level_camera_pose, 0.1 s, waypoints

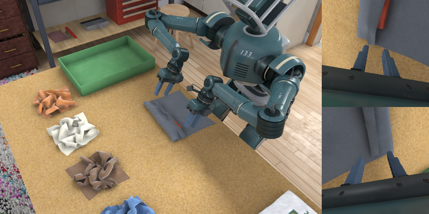R 9 937 1086, -40 89 -22, -76 -46 -46, 50. L 133 939 881, -39 89 -23, 77 45 45, 30. Base. Camera 999, 0 69 73, 100 -1 0
R502734522460589478424454454050 L533735470461589477577545545030 B500500500

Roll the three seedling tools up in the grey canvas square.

R505732511475596487418472451061 L540733475478597486583526549030 B500499500
